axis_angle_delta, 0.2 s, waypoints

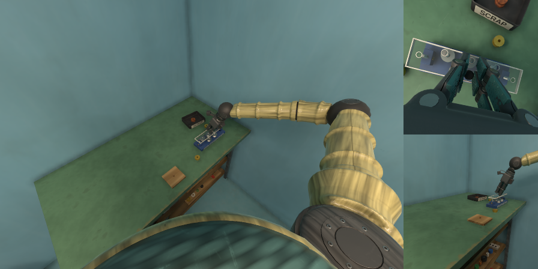R 790 -364 105, 39 17 -90, 39 -92 0, 17. Base. Camera 124 -31 845, 63 -26 -73, -37 -93 0

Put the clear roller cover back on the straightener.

position: 0.0 0.1 -0.6; gripper: 0.0
base: 0.0 0.0 0.0
